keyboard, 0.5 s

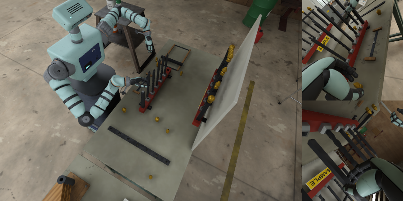R 5 813 647, 88 1 -48, 48 9 87, 7, tips 14 30 104, 20 50 105, 5 49 105. L 10 873 1069, 1 100 0, -44 0 90, 24, tips 13 -21 104, 20 -57 105, 5 -58 105. Base. Camera 1015, 3 84 54, 100 -4 0

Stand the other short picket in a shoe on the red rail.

R> d2 f9 s1 x7 L> x1
